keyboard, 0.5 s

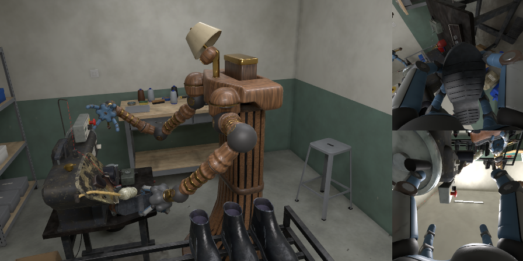R -592 574 1767, 11 0 -99, 71 -70 7, 195, tips 0 -107 180, 110 0 179, 0 110 179, -110 0 179. L -275 875 1333, -61 49 62, 59 80 -5, 97, tips 0 75 178, 38 -10 178, 0 -41 179, -76 10 179. Base. Camera 1823, -1 36 93, 100 4 0

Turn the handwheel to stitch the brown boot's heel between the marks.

R> a51 f76 s11 thumb 0 -2 -1 L> x15 middle 1 0 0
